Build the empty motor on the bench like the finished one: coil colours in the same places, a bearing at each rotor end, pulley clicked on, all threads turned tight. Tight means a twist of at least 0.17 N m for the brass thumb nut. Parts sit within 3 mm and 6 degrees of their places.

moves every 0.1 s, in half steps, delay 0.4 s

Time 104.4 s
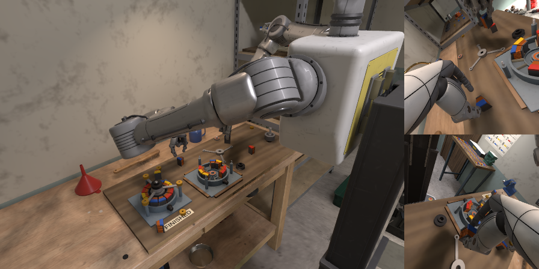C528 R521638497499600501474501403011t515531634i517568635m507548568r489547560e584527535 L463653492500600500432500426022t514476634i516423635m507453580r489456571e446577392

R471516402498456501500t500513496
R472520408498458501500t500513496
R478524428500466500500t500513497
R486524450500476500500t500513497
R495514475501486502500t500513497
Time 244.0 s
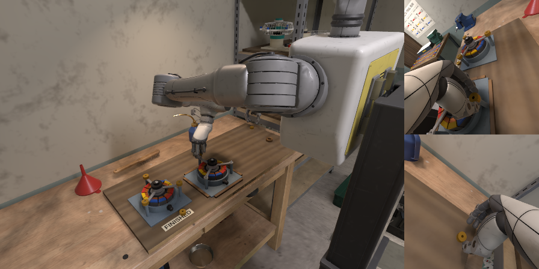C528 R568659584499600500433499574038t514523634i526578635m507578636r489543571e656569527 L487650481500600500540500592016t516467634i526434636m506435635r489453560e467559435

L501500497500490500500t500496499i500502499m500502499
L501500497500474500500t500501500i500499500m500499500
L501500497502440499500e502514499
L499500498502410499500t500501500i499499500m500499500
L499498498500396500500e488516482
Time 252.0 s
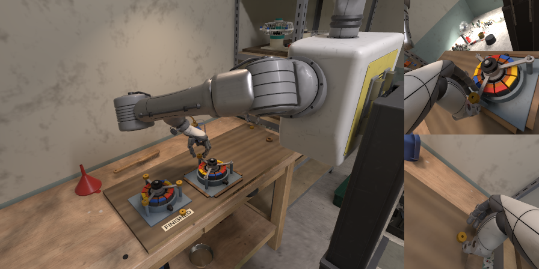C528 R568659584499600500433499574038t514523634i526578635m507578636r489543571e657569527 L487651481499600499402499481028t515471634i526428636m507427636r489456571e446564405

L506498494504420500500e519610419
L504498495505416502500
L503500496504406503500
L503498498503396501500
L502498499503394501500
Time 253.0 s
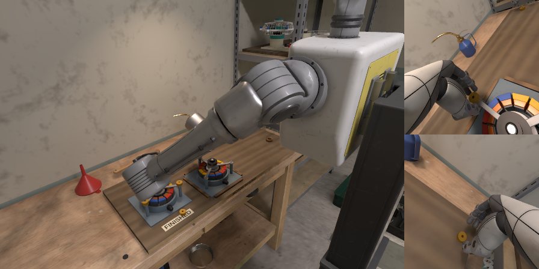C528 R568659584499600500433499574038t514523634i526578635m507578636r489543571e656570527 L487651481502600499531499405028t515471634i526428636m507427636r489456571e455599375

hold
hold
L503498496500506500500t501496500i499505500m500504500
L503498498500512500500t501494500i499507500m500506500
L502498499500518500500i500507500m500506500e478484494
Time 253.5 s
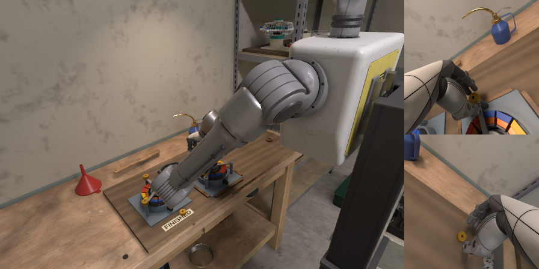C528 R568659584499600500433499574038t514523634i526578635m507578636r489543571e656570527 L487651481500600500572500431028t515471634i526428636m507427636r489456571e470613382

L499498498502528499500t501495500i500502499m500506499
L500498496502556499500t500494498i499504498m500503498
L500498496500586500500t501487496i499506498m500505497r500500497e426430466
L500498496500602500500t502482494i499509497m500508496
L501498497501606497500t501483495r500500497
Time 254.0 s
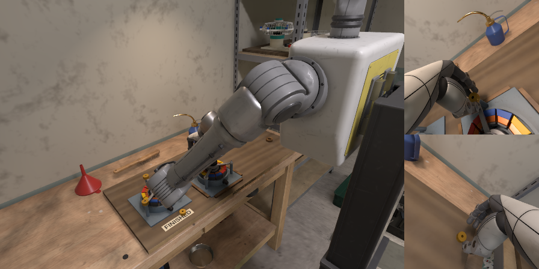C528 R568659584499600500433499574038t514523634i526578635m507578636r489543571e656570527 L487651481500600500565500424019t515468635i526433636m507432636r489456571e468611381

L501498497501606497500t501484495i498510497r500500497
L501498497501602497500t501483495i498509498m499508497r500500497e433356553
L501496497501592497500t501483495r500500497
L499496498501580497500t501483494r500499497e473372588
L497498499499574498500t501483494r500499497
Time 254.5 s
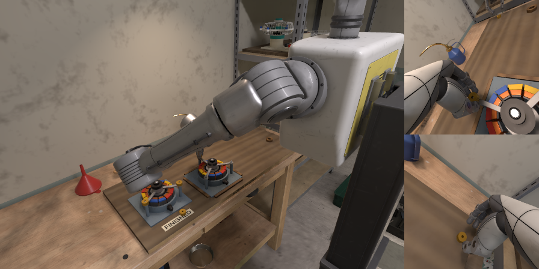C528 R568659584499600500433499574038t514523634i526578635m507578636r489543571e656570527 L487651481499600499488499401016t516466634i526434635m507433635r489456568e451593375

L499498498498576501500t501483494r500499497e511464569
L499496498500580500500t501483495
L501496497499588498500t501483495r500499498
L501496497497596499500t501483495
L502496499497604499500t501484495r500499499
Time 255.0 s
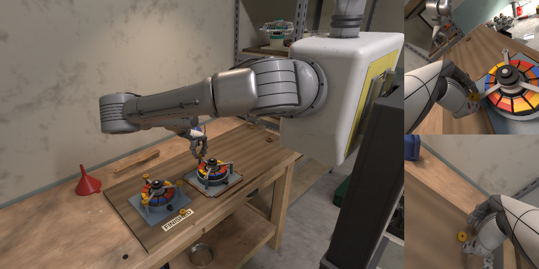C528 R569659584499600500433499574038t514523634i526578635m507578636r489543571e656570527 L487651481499600500421500438016t516466634i526434636m506433635r489455563e440560392

L503496498498606501500t501484495e555510595
L503496498498606501500t501484495
L503496498498606501500t501483495e563496593
L503496496499606503500t501483495
L503496496499606503500t501483494
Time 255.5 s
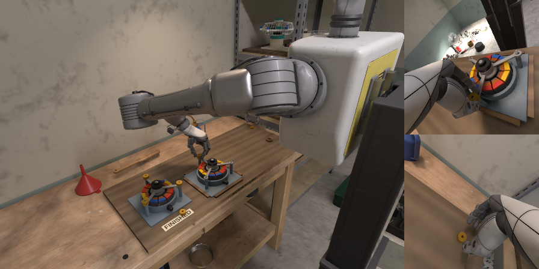C528 R568659584499600500433499574038t514523634i526578635m507578636r489543571e656569527 L487651481501600501402500519016t516466634i526434636m506433635r489454560e448565408

L503496496499604503500t501483494m500507497e549494555
L503496496499604503500t501483495
L503496496499606503500t501483495e532484537
L503496496499606503500t501483495
L503496496499578503500t501483495
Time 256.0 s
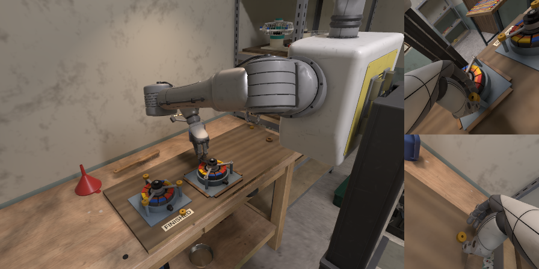C528 R568659584499600500433499574038t514523634i526578635m507578636r489543571e657569527 L487651481501600501460500591016t516466634i526434636m506433635r489454560e461564428

L503496496501538502500t500482495
Lt500482495i498509497
Lt500483495
Lt500483495m500506498
L503496496500494500500t500492498i500504499m500503499
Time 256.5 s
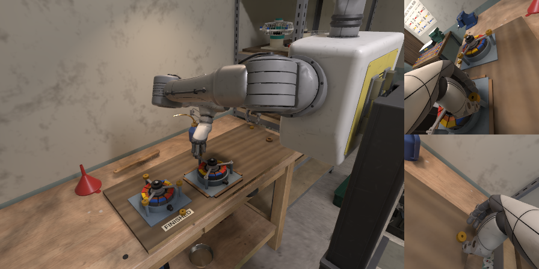C528 R568659584499600500433499574038t514523634i526578635m507578636r489543571e657569527 L487651481501600500539500592016t516466634i526434636m506434635r489454560e467560435

L502496495500484500500t500501500i501500500m500500499
L502496495500458500500i500499500m500499500
L501498497500424500500e502512499
L501498497500404500500t500500499i499499500m500499500
L498498497500398500500t500501500i499499500m500498500
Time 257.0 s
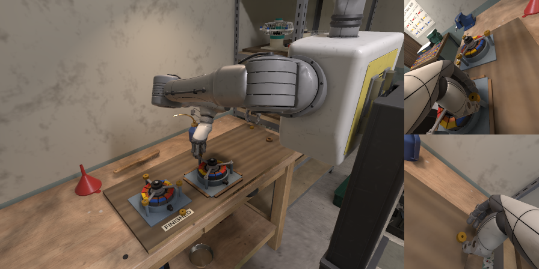C528 R568659584499600500433499574038t514523634i526578635m507578636r489543571e657569527 L487651481501600500538499593017t516467634i526434636m506433635r489454560e467560435

L497498495499398498500t499504500i499495500m500495500r500500501
L500498496499396498500i500494499m500496500r500502505e467514457
L500498496502396499500t500502500i500496499r500503507
L500498496502396499500t500499500i500499500r500502507e451506433
L498498497502396499500i500501500r500501506
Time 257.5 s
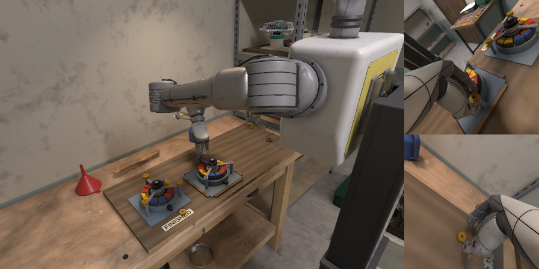C528 R568659584499600500433499574038t514523634i526578635m507578636r489543571e657570527 L487651481500600500464500593023t515470634i525431636m506431635r489454560e464563431

L498500497502396499500e451502420
L498500497502396499500r500500502
L500498496502396499500e457488419
L500498496503404498500
L500498496503414498500
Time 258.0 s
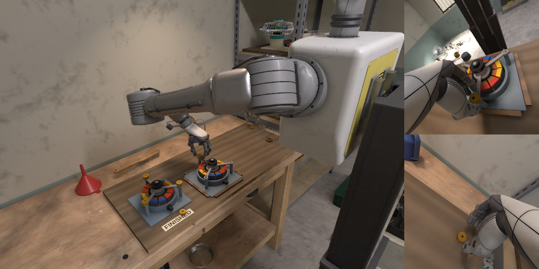C528 R568659584499600500433499574038t514523634i526578635m507578636r489543571e657569527 L487651481499600500403499524028t515471634i525427636m506428635r489457570e452565415

L502498495503422498500e483500448
L504498495502424499500e494548432
L506500494502422499500
L504500495503416501500
L503498496504408503500
